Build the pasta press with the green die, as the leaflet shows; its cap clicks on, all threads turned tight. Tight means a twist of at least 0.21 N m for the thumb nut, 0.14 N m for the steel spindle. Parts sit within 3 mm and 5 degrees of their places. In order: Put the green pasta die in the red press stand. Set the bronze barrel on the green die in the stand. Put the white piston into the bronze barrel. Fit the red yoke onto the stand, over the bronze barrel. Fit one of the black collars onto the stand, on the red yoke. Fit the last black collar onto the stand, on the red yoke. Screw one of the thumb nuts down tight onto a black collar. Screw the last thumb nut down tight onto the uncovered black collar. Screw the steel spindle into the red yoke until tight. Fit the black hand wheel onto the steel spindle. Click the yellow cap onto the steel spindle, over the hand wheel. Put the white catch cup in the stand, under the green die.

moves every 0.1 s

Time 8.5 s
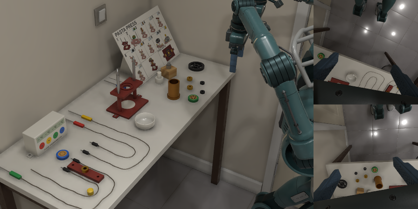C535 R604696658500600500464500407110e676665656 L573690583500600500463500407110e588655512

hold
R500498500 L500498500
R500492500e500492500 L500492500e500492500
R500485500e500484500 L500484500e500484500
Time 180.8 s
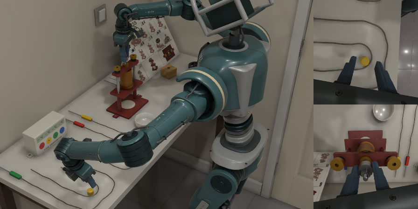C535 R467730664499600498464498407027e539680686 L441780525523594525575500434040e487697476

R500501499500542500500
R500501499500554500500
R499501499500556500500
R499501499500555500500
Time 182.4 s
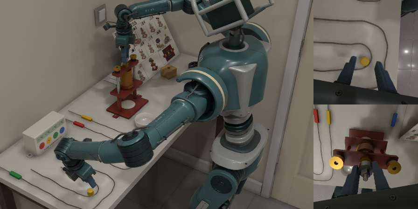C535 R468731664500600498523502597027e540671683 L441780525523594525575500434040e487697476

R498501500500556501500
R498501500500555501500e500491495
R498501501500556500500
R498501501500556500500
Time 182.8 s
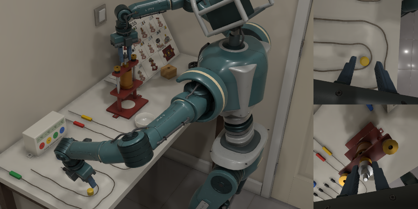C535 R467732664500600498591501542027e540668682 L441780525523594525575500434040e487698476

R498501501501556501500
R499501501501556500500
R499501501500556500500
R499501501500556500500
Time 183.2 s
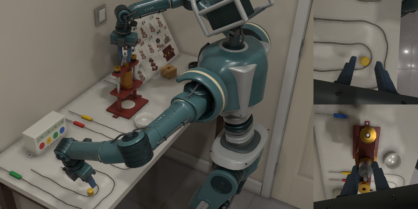C535 R467732664499600498596500473027e540666680 L441780525523594525575500434040e487698476

R499501501500552500500
R500501501500533500500
R500500501500513500500
hold
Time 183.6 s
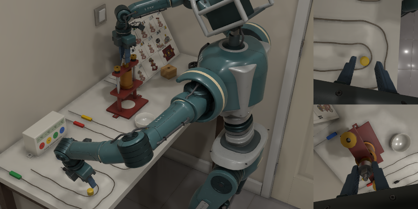C535 R467732664499600498565499424027e540664679 L441780525523594525575500434040e487698476

hold
R500500501500500500510
hold
hold
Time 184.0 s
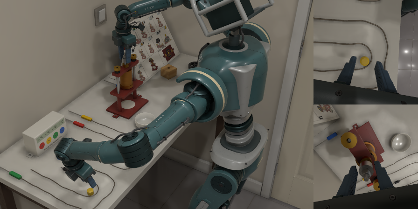C535 R467732664499600498564499423036e540664679 L441780525523594525575500434040e487698476

hold
R500500499500496500500
R500500500500478500500e500500500
R500500500500457500500
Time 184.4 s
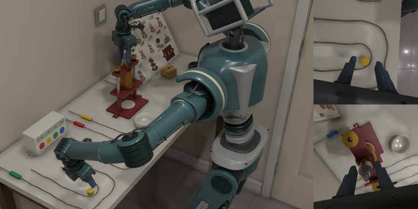C535 R467732664499600498573499432037e540664679 L441780525523594525575500434040e487698476

R499500500500446500500
R500501500500444500500
R500500500500445500500
R500500500500445500500
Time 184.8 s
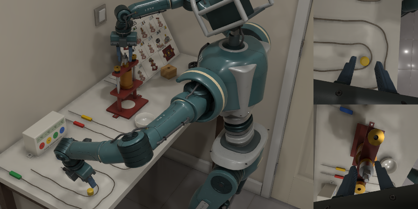C535 R467732664499600498600501504037e540667681 L441780525523594525575500434040e487698476

R500500500500445500500
R500500500500444500500
R500500500500444500500
R500500500500444500500
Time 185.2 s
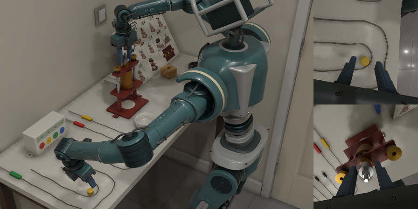C535 R467732664500600498567501575037e539671683 L441780525523594525575500434040e487698476

R500500500500444500500e500504502
R500500499500445500500
R500500499500444501500
R500500500500445500500
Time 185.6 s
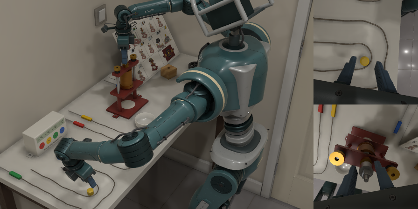C535 R467732664499600499492501600037e539673684 L441780525523594525575500434040e487698476

R500500501500445500500
R499500500500445500500
R500500500500444500500
R500500500500444500500
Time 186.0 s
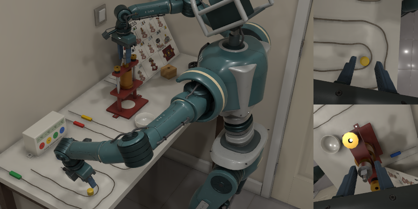C535 R467732664499600499423500563037e539676685 L441780525523594525575500434040e487698476

R500500500500445500500
R500500500500445500500e499501500
R500501500500445500500
R500500500500444500500
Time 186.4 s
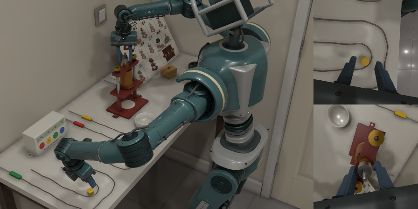C535 R467732664499600498401499488037e539677685 L441780525523594525575500434040e487698476

R500500500500444500500
R500500500500444500500
R500500499500445500500
R500500500501448500500
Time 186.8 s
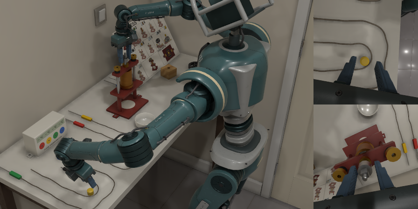C535 R467732664499600498440498420037e539680686 L441780525523594525575500434040e487698476

R500500500500467500500
R500500500500487500500
hold
hold
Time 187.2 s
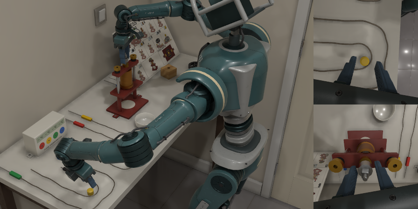C535 R467732664499600498466498406037e539681686 L441780525523594525575500434040e487698476

R500500500500500500479
hold
hold
hold
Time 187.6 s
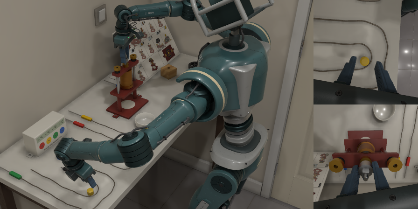C535 R467732664499600498466498406027e539681686 L441780525523594525575500434040e487698476

R500500499500504500500
R500500499500523500500
R500501499500543500500
R499501499500553500500e500494498
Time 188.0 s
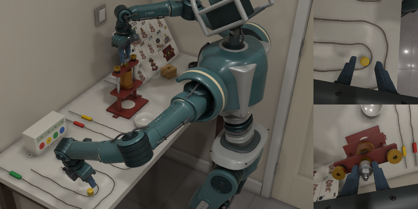C535 R467732664499600499431499427027e539680686 L441780525523594525575500434040e487698476

R499501499500555500500
R499501499500556500500
R499501499500556500500
R499501499500556500500
